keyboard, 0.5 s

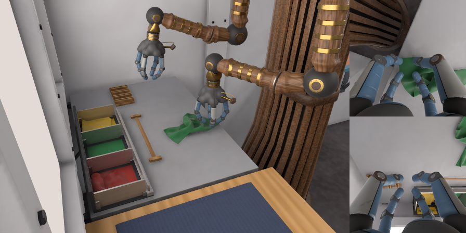R -142 626 1362, -16 98 -7, -40 -13 -91, 40, tips 0 -30 179, 30 0 179, 0 30 179, -30 -1 178. L 154 769 1160, 0 100 0, 1 0 -100, 45, tips 0 33 179, 33 0 179, 0 -32 179, -32 0 179. Base. Camera 794, -1 54 84, 100 2 0

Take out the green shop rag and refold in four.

L> d1 f7 x5 thumb 0 -5 0 index -4 0 0 middle 0 3 -1 ring 4 0 0
